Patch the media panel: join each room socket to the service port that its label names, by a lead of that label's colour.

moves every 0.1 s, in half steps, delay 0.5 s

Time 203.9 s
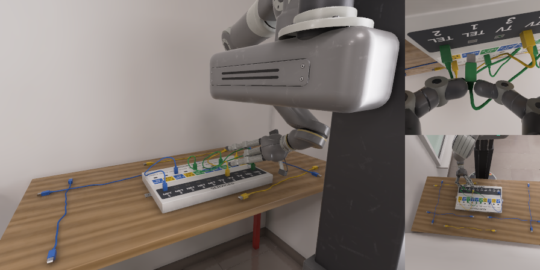C513 R549575468448551569415476454007t500482659i530607670m500512661r470609669e533465458

hold
hold
R492510509498496504500
R484518515496492508500
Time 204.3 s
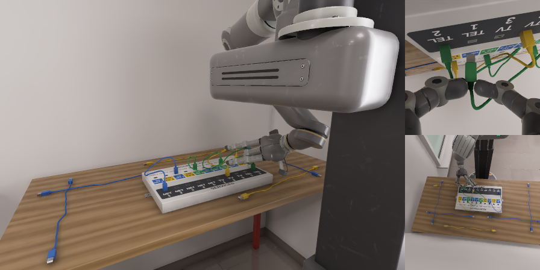C513 R549575468448551569415475454007t500482659i530624658m500512661r470613667e533465458

R486520511
R492516503
R497512500
R499510498
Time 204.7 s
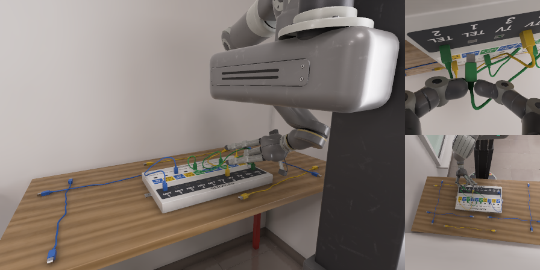C513 R548575469447550568416474453007t500482659i530626656m500512661r470615665e533465458

hold
hold
hold
R503502500
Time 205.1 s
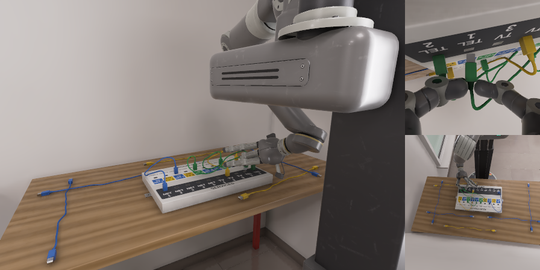C513 R546579470444550566417472451007t500482659i530626656m500512661r470615665e532468458

R504504502
R504504502
R502504499500500497500
R496502498505500486500
R489502498507500475500
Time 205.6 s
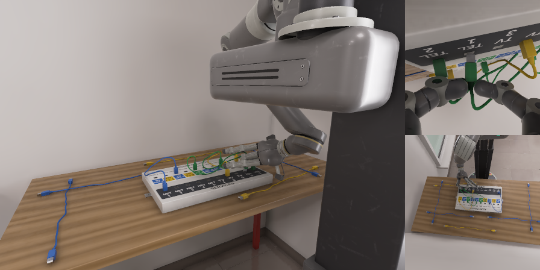C513 R546580470444550566417472451007t500482659i530626656m500512661r470615665e533469458

R486502498509500471500
R486504495508500474500e435502479
R492504496504500485500
hold
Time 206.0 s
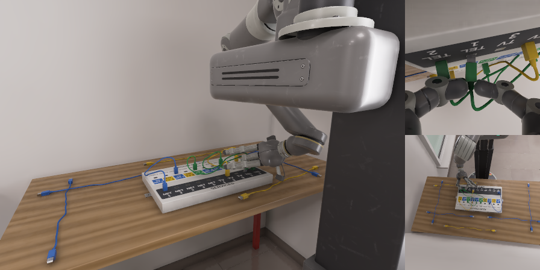C513 R546581470447552567416478451007t500482659i530626656m500512661r470615665e531469457

hold
hold
R497506500502502499500
R496510501502502496500
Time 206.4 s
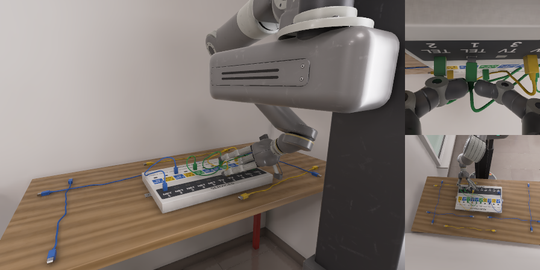C513 R544581469456557569414494450007t500482659i530626656m500512661r470615665e518468454

R495512504
R496512505498500501500
R496514505
R495518506
